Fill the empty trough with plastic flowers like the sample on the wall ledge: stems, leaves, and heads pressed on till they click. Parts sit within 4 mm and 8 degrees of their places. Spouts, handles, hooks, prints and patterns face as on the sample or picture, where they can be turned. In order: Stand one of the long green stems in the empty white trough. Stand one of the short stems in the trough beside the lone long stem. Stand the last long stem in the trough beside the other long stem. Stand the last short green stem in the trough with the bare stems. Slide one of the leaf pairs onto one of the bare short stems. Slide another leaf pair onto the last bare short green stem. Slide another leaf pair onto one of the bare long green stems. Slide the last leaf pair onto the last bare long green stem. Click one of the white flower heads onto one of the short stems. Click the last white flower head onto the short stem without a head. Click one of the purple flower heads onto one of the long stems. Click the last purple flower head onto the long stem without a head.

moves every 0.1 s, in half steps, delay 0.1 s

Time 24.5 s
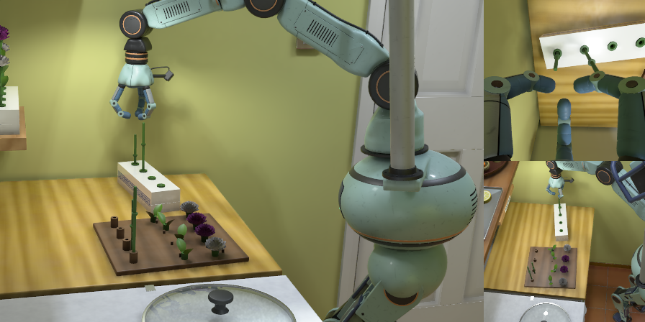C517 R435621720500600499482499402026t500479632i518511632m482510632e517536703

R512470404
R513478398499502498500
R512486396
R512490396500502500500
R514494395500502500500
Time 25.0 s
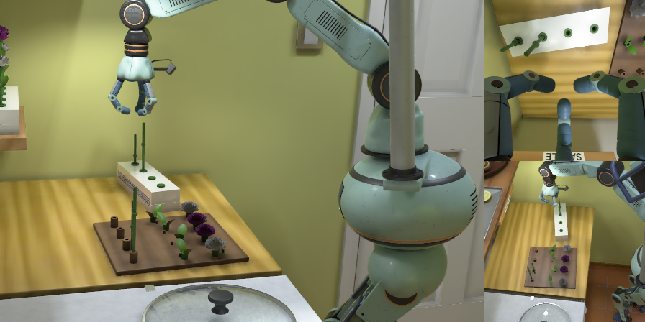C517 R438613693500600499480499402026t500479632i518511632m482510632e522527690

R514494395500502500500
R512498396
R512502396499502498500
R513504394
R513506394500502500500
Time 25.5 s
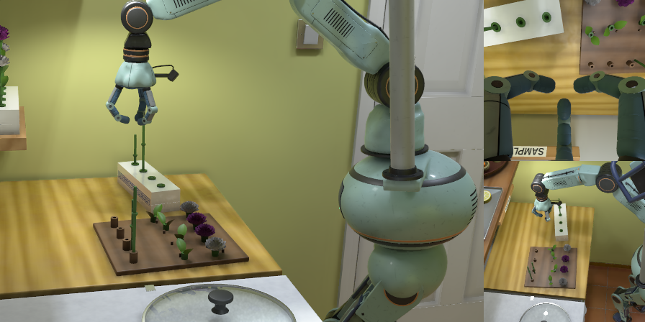C517 R442612664500600500478500402026t500479632i518511632m482510632e524524678

R513506398
R512506396498502501500
R512508396498502501500
R513512398500502500500
R512512396500502500500
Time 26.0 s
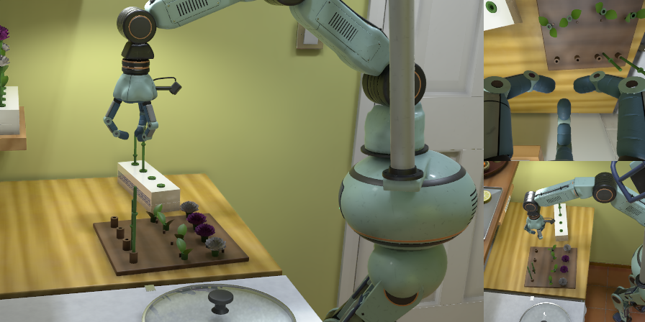C517 R445614635499600500476500403026t500479632i518511632m482510632e524528664

R512514396
R512514396500502500500
R512516401
R510518409498502501500
R509518423
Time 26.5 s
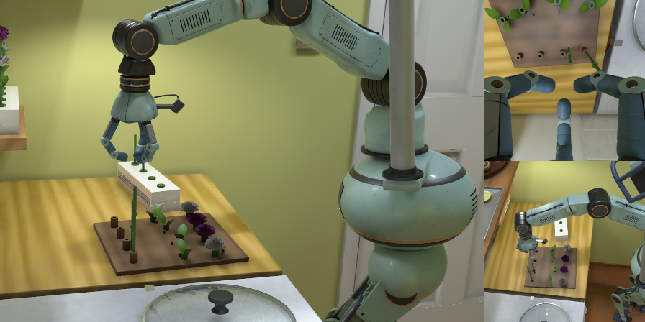C517 R449618606499600501475501403026t500479632i518511632m482510632e523538648

R508518445500502500500
R505516465
R501508486
hold
hold
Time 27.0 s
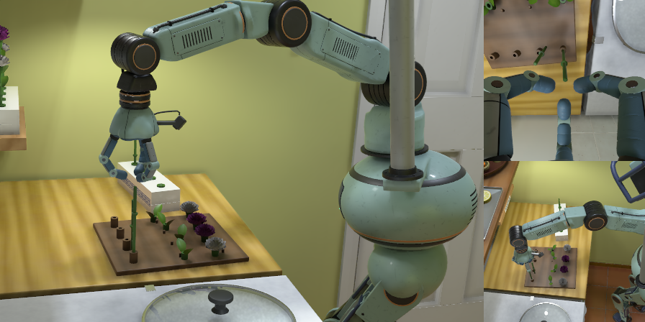C517 R450622593499600501473501404026t500479632i518511632m482510632e522547640

R500500500
R500504500
R503512501
R504524502
R504538502
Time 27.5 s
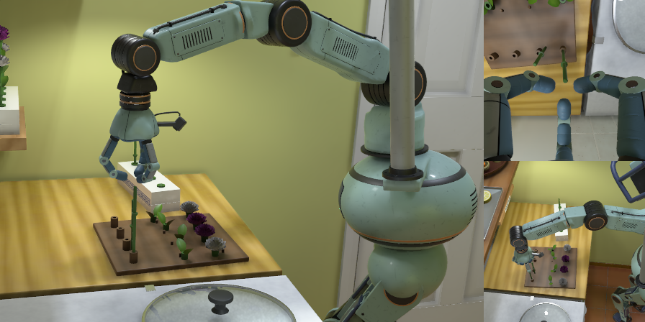C517 R451623593499600501473500404026t500479632i518511632m482510632e522546641

R501546502
R500548500
R499542498498500501500t500506501i496498501m504498501
R500534500
R501526502t500505500i496497500m504498500
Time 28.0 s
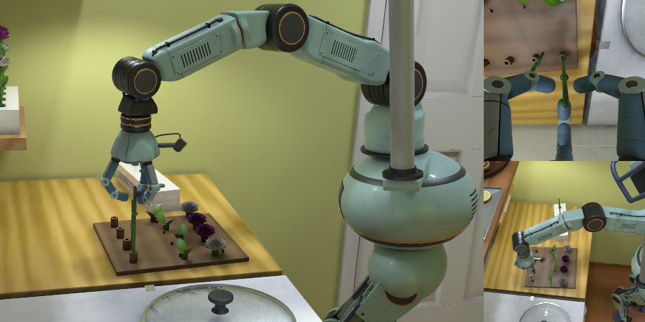C517 R451634593499600500473500404024t500480633i517510632m482510632e521550640

R500520500t500504500i495497500m505498500
R499516498t500504500i495497500m505498500
R500508500t500504500i495497500m504497500
Rt500505500i495497500m504497500
Rt500505500i495497500m505497500
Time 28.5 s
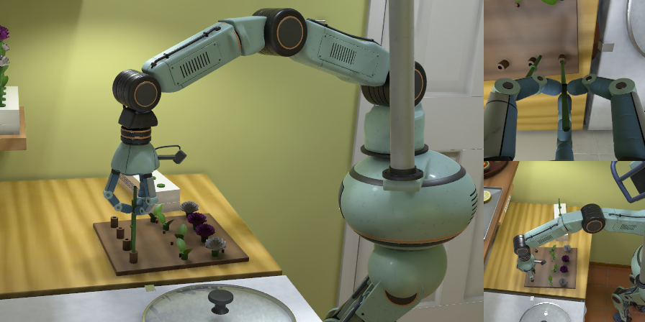C517 R451640593499600500473500404008t500488633i510506633m489506633e520552640

Rt500500499i497498500m502499500
Rt500503497i494496495m506497495
Rt500508493i489494489m511494490
R500498500t500511492i486492487m514492488
R500486500m513493489
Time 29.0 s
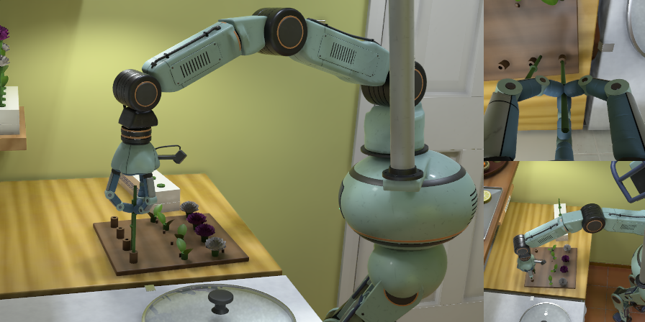C517 R451640593499600500473500404001t500491632i507504632m492504632e520551640

R500472500i487493489
R502456503
R506448510
R517448534
R527456559
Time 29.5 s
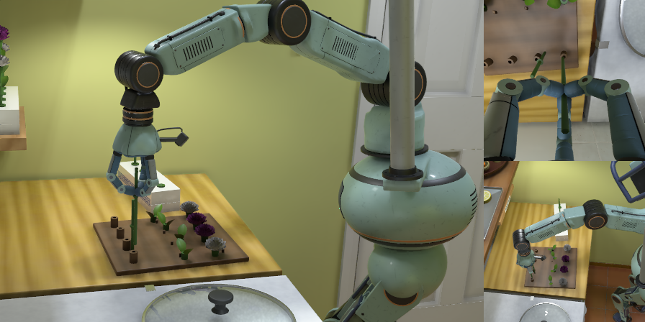C517 R452629595499600500474499404001t500491632i507504632m492505632e522546641

R532462581
R536472595
R533480603
R528484606
R521488610
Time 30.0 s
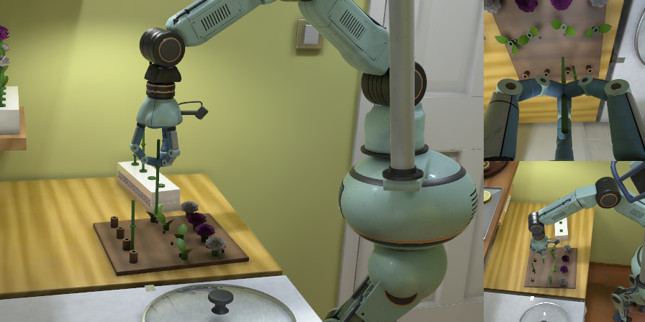C517 R461621620499600499474499404001t500491632i507504632m492505632e530524656

R514492609
R506496607
R498496609
R491498609
R484500608
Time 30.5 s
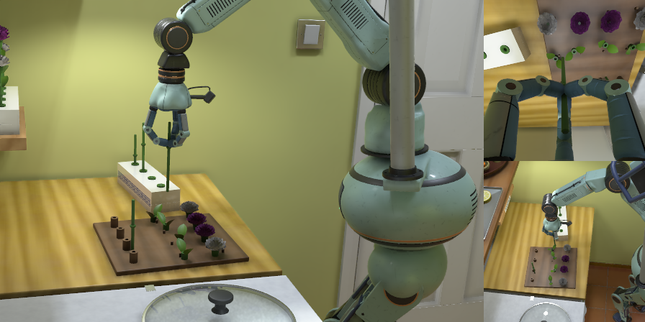C517 R463619650499600499474499404001t500491632i507504632m492505632e535514672

R475502606502500499500
R469504607
R462504602
R457504598
R457504589
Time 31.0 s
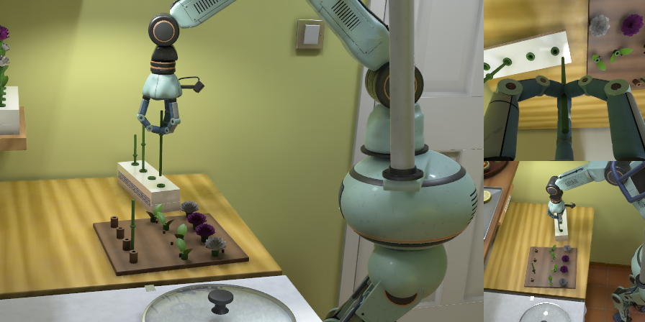C517 R455620680500600500474500404001t500491632i507504632m492505632e532515684

R459506577
R467504556
R479502535
R490502515
hold
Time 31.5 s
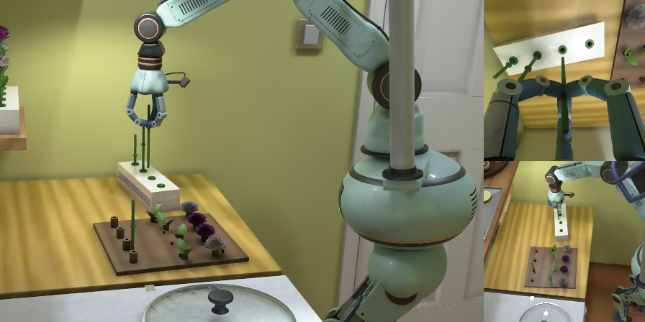C517 R446621696500600500474500404001t500491632i507504632m492505632e526522691

R500500500
Rm513492489
R503502501
R508512502497500499500
R512522505
R512526505497500499500
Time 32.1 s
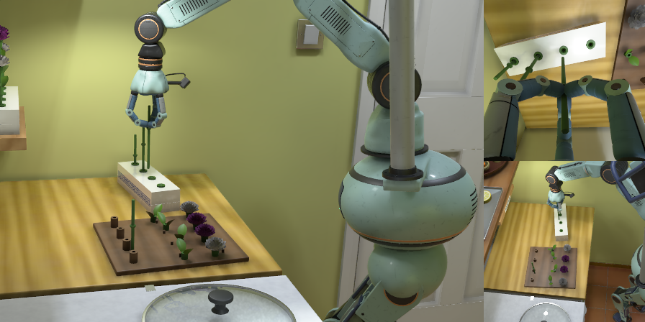C517 R447622696500600500474500404001t500491632i507504632m492504632e525523692

R510524501497500499500
R505522501
R501520502
R500522500
R500526500
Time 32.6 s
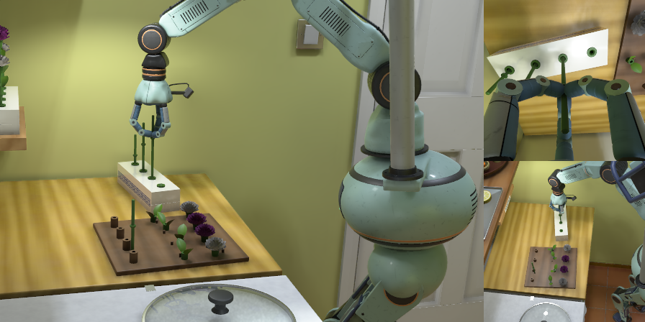C517 R449629697500600498474498404001t500491632i507504632m492505632e524524693

R502536499
R500538500
R500534500
R500530500
R502526499
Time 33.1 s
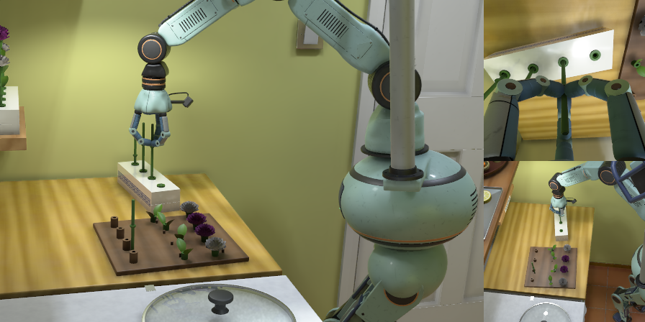C517 R449635697500600498474498404001t500491632i507504632m492504632e522526693

R500524500
R500524500
R500522500
R502522499
hold
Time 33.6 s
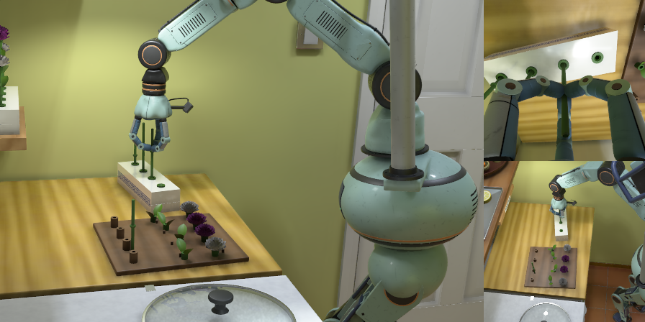C517 R449638697499600498474498404002t500492631i507505631m491505631e521528693

R500520500499500498500
hold
hold
R500508500t500506497i491494494m510495494
R500500500t500502499i497498498m503498498
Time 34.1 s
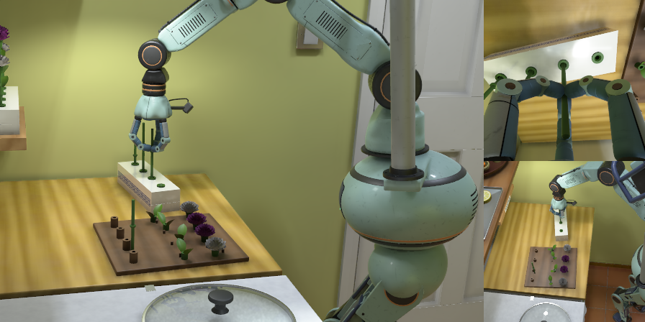C517 R449638697499600498474497404002t500492631i507505631m491505631e521528693

R500500500t500499500i501501500m499501500
R500500500t500496500i503502500m497502500
Rt500494500i505503500m496503500
Rt500489501i510506501m491505501
Rt500492501i508504501m493504501
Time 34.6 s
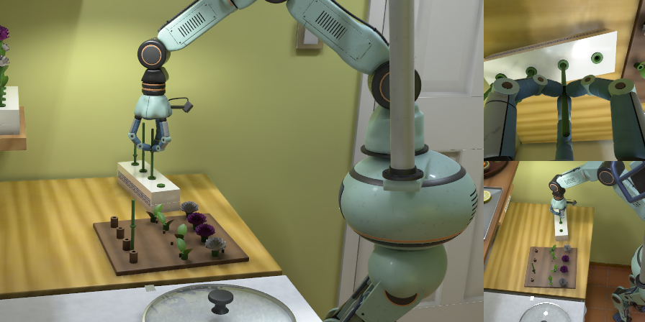C517 R449638697500600498474498404009t500488631i510506631m489506631e521528693

Rt500495501
R500498500
R500484500
R500466500
R500446500
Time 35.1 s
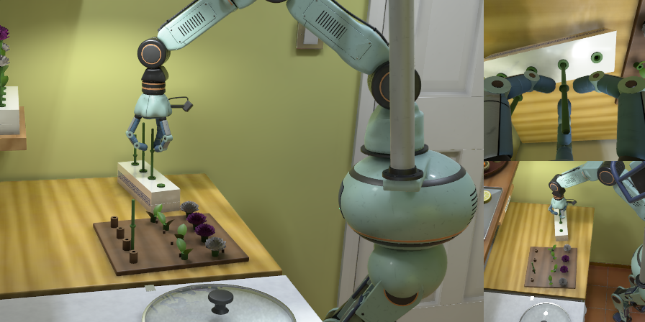C517 R449636697500600498474498404025t500479632i518510632m482510632e522527693

R499432498
R500432493
R502444483
R499460462
R499474438
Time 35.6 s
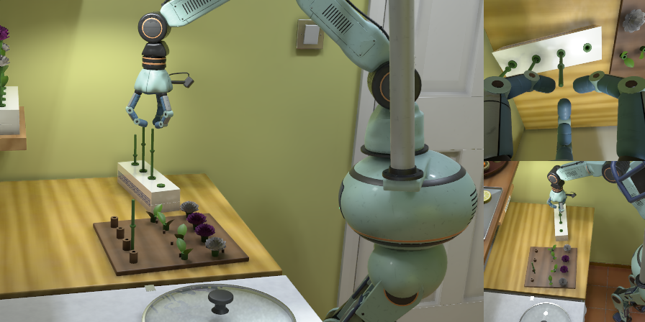C517 R449620695500600498473498404025t500479632i518510632m482510632e527520692

R500488415
R500498399
R500508394503500501500
R500514394
R501520396
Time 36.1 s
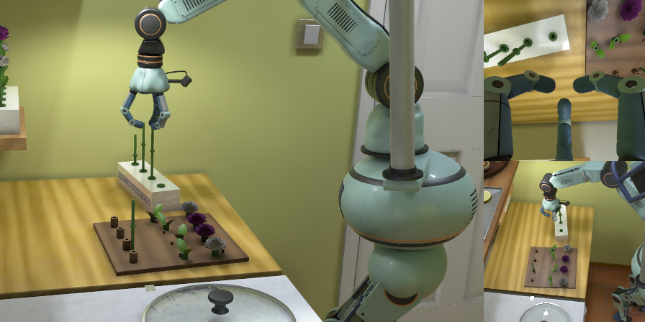C517 R449617672500600499474499404025t500479632i518510632m482510632e528520681

R501522396
R499524397
R501526396
R502526398500500500500
R501528396
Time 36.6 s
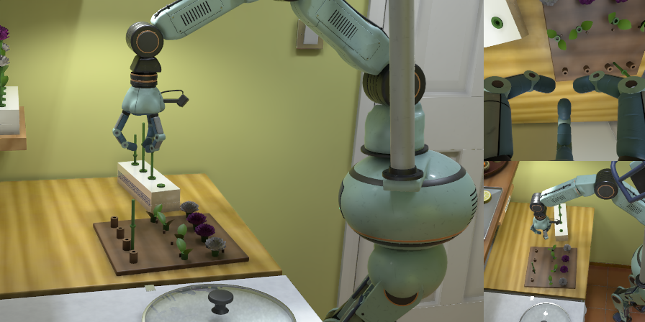C517 R449623643500600499474499404025t500479632i518510632m482510632e524526668

R499530397
R500530399
R501528409501500502500
R499526422
R501520444
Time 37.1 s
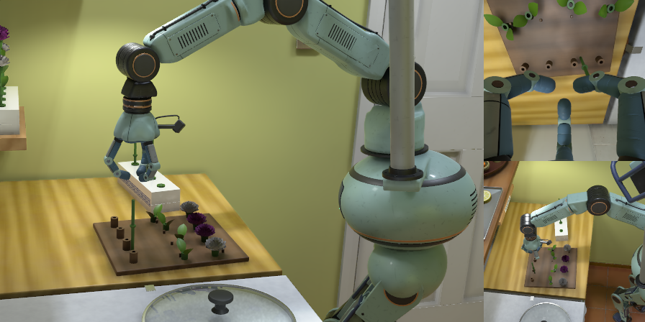C517 R449631615500600500473500404025t500479632i518510632m482510632e521538652

R500512463
R500504484
hold
R498500501
hold
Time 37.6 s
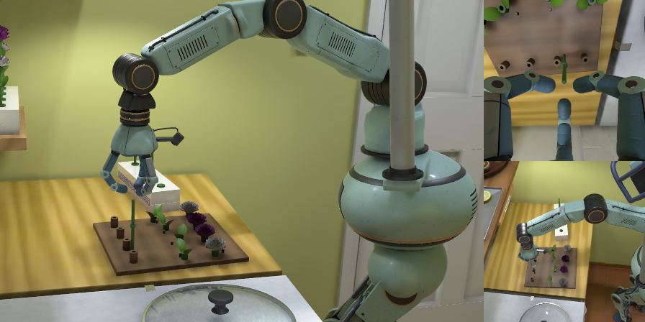C517 R449634606499600500473500404025t500479632i518510632m482510632e520543647

R500500500
R500502500
R500512500
R500526500
R500538500
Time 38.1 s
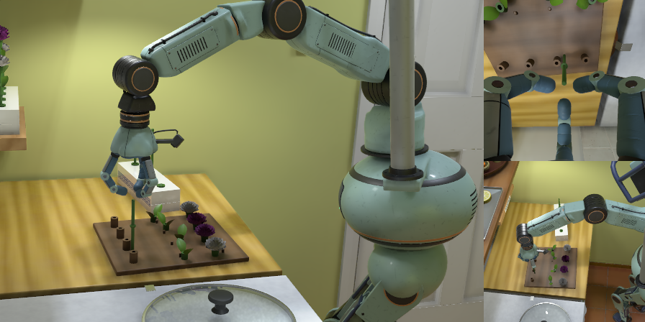C517 R449636606499600500473500404025t500479632i518510632m482510632e520544647

R500546500
R500548500
R500544500
R500534500
R500524500t500505500i496498500m504498500
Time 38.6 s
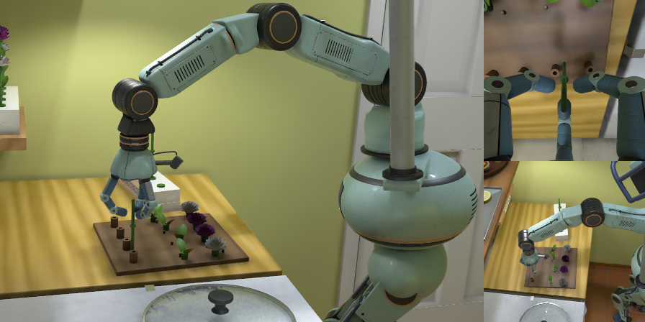C517 R449648606499600500473500404025t500479632i518510632m482510632e518550646

R500520500
R500516500t500505500i496498500m504498500
R500508500t500504500i496498500m504498500
R500502500t500504500i496498500m504498500
Rt500504500i496498500m504498500
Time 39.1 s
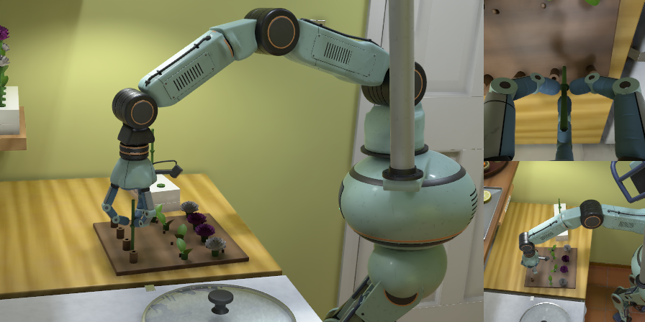C517 R449652606499600500473500404013t500486632i513508632m487508632e517552646

Rt500504500i496497500m504497500
Rt500504500i496497500m504497500
Rt500504500i496497500m504497500
Rt500500499i499499499m501499499
Rt500504496i494497494m506496494
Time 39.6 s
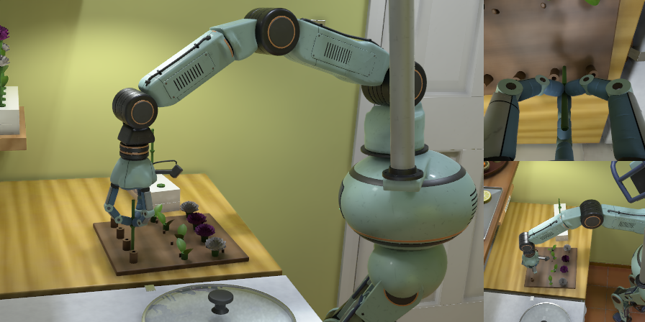C517 R449651606499600500473500404003t500491633i508505633m491505633e517552646

R500498500t500508494i489494490m511494490
R500486500t500510493i487493489m513493489
R500470504
R502456520
R502450540
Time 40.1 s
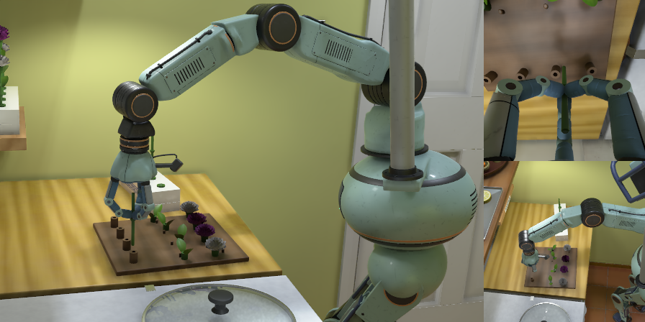C517 R449647607499600500473500404001t500492631i508504631m492505631e518550646

R504450567
R507458588
R506468600
R507478604
R506484607
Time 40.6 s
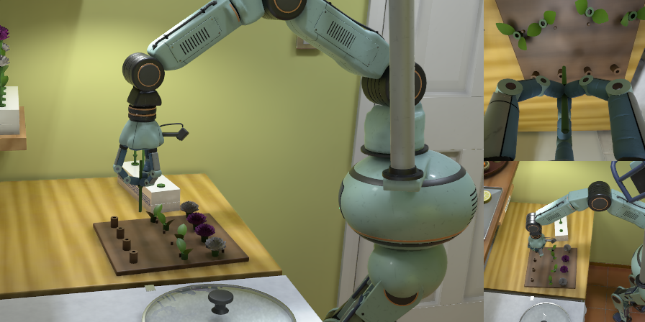C517 R450636629499600500473499404001t500492631i508504631m492505631e521534658

R507486609
R506490607
R506494607
R508496606
R507498604
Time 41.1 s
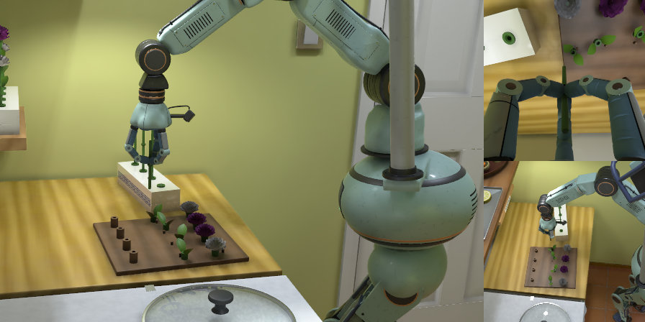C517 R452633659499600500473500404001t500492631i508504631m492505631e524525674

R507500597
R505500582
R503502558
R502500536
R500500516
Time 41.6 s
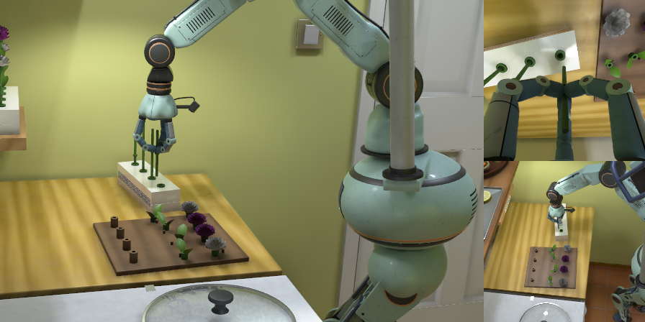C517 R454633681499600500474500404001t500492631i508504631m492505631e526522685

hold
hold
R505510501
R513522502498500501500
R514526504
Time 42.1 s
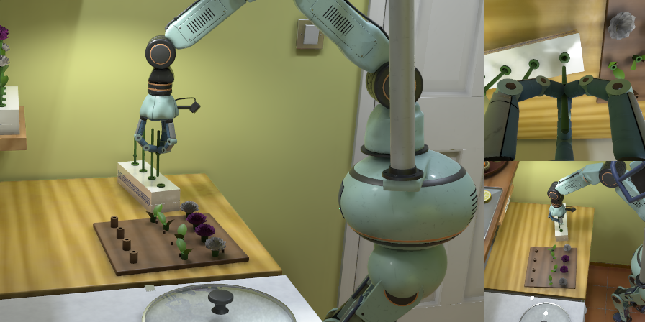C517 R454635682499600500474500404001t500492631i508504631m492505631e526522686

R511524503497500499500
R507522500
R502520499
R500522500
R500526500
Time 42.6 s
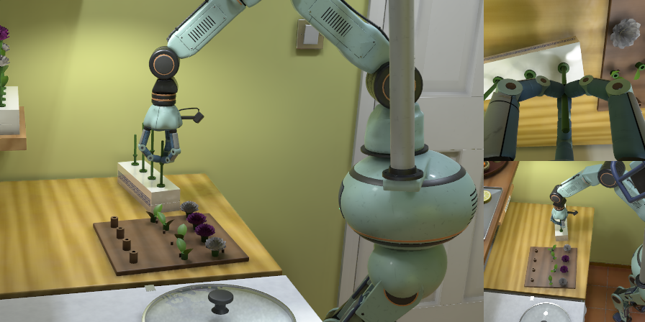C517 R456641683499600499474498404002t500492631i508504631m492505631e524524686

R500534500500500500500
R500540500
R500538500
R502534499
R502532499
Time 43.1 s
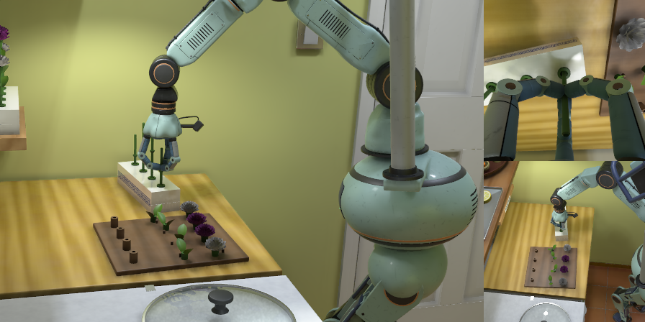C517 R456646683499600498474498404002t500492630i508505631m492505631e522526686

R500530500
R500528500
R500526500t500508495i488493492
R502522499
Ri487493491
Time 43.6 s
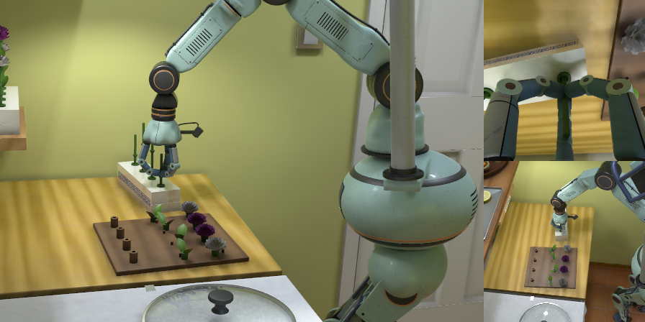C517 R456650683498600498474498404002t500492630i508504631m492505630e520529686

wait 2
R500508500t500504498i493496496m507496496
R500500500t500501500i499500500m501500500
R500500500t500498500i502501500m498501500
R500500500t500496500i504502500m496502500
Rt500489501i509505500m492505500
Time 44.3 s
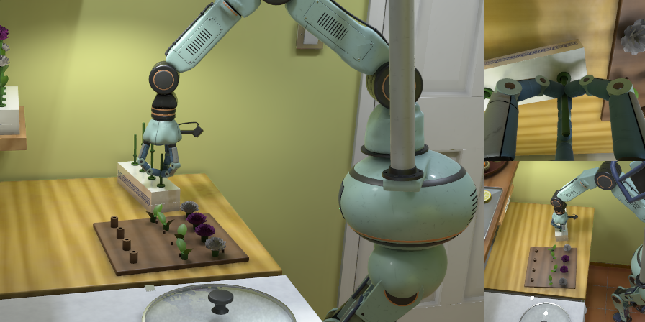C517 R456650683499600498474498404004t500491631i509505631m491505631e521528686

Rt500490501i509505501m491505501
Rt500493501i506504501m494503501
Rm497501502
R500496500t500499501i501501501
R500484500
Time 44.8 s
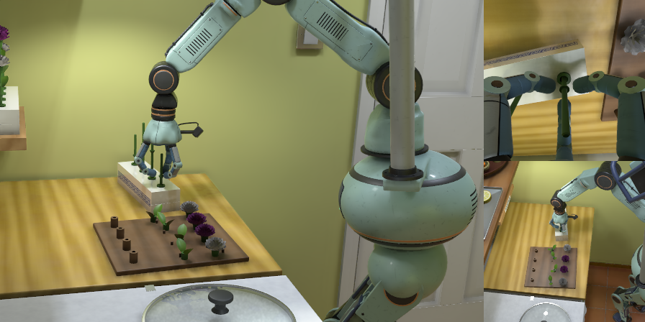C517 R456650683499600499474498404025t500480632i518510632m482510632e520528686

R500468500
R500448500
R501436497
R502438492500502500500
R502450480500504500500t500493500i506504500m494504500
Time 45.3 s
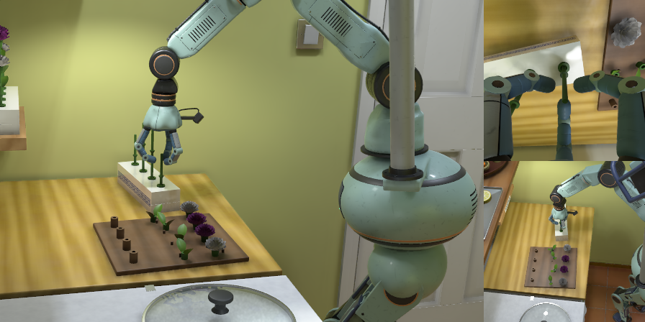C517 R456639683499600499474498404026t500479633i518511633m481510633e525523686

R504468463500506500500
R506490446502508499500t500494500i505503500
R509512428502512499500
R511528415499514498500
R512540412499514498500
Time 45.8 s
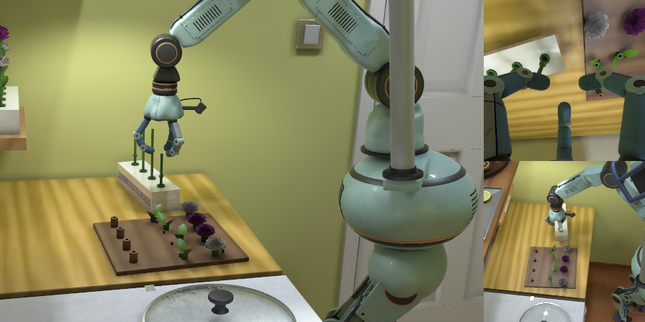C517 R458633670499600500467499406040t500472633i524514633m476514633e528519681

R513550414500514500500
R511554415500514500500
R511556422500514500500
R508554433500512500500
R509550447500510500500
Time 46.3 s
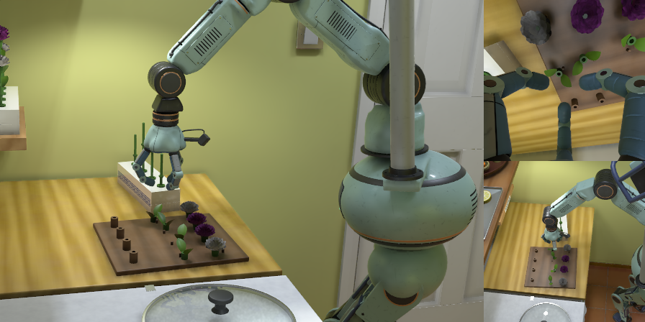C517 R461646647499600500454500411041t500471633i524514633m476514633e523527668

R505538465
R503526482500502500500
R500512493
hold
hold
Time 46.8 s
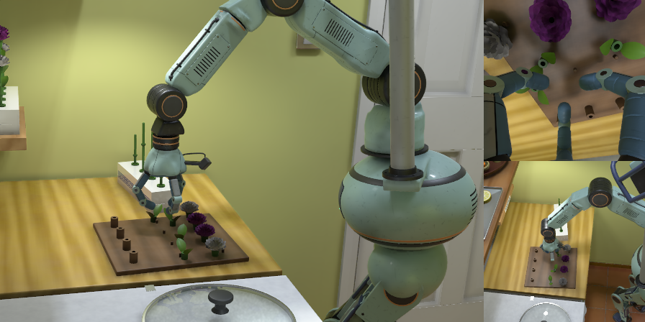C517 R462655638500600501450500414041t500471633i524514633m476514633e520533663

R502500503498496501500
R502500503498490501500
R503500505500484500500
R504500507500476500500
R505500509500470500500
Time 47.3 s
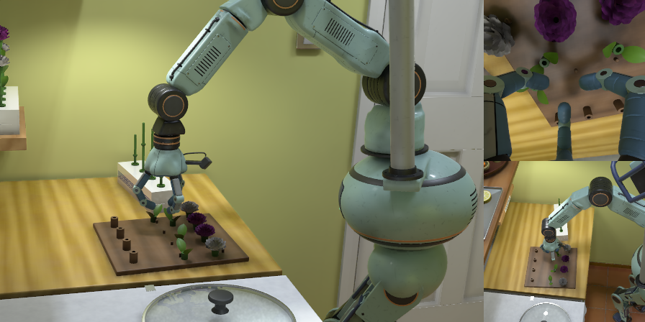C517 R462655639499600500456500410041t500471633i524514633m476514633e521532663

R506500510500466500500
R506500510500466500500
R506500510500466500500
R506500510500466500500
R506500510502466499500
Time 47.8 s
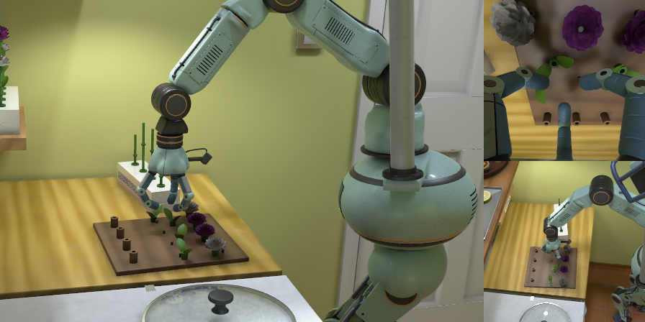C517 R464655642499600500486500401041t500471633i524514633m476514633e521531665

R506500510502466499500
R506500510500466500500
R506500510500466500500
R508500509500464500500
R508500509500464500500
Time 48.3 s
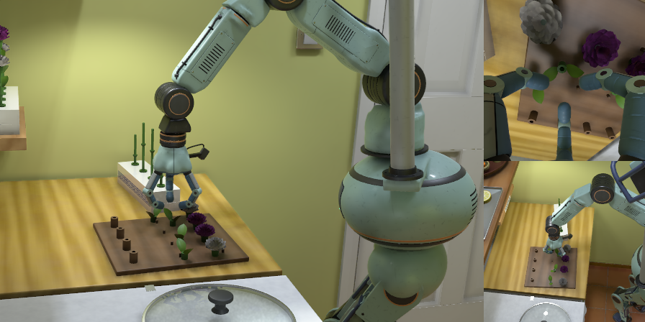C517 R466655645499600500519500402041t500471633i524514633m476514633e522530666

R506500510500466500500
R504500511500466500500
R506500510500466500500
R505500509500470500500
R504500507500474500500
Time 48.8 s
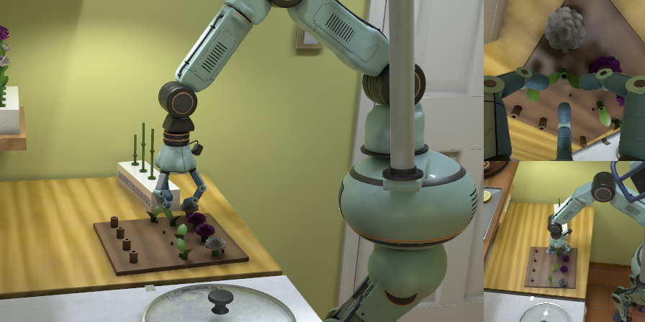C517 R467655647499600500551500414041t500471633i524514633m476514633e522528668

R503500505500482500500
R502500503500488500500
hold
R501500502
hold
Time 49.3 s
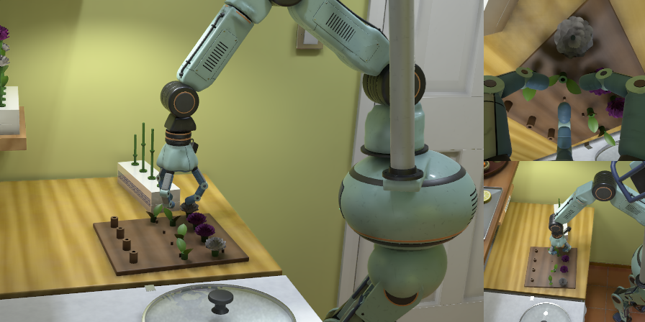C517 R468655649499600500564500423041t500471633i524514633m476514633e523528668

R500500500
hold
R499500498500504500500
R497500499500510500500
R497500502500518500500
R495500503500524500500
